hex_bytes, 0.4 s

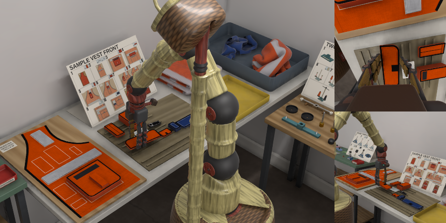R -120 1380 1735, -4 100 4, -58 -6 81, 59. Base. Camera 1450, 0 58 81, 100 -1 0

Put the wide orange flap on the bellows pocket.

9997FB683519986D97A10800800800
